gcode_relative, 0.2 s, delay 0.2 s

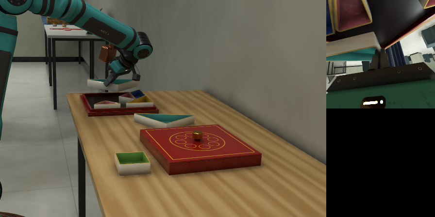R 696 52 89, -10 66 -75, -99 -15 1, 4. Camera -533 -1137 458, 78 57 -27, 60 -80 4

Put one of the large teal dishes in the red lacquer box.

G91 G1 X0.2 Y-0.2 Z-0.4 A0.0 B0.0 C0.0 S0.2
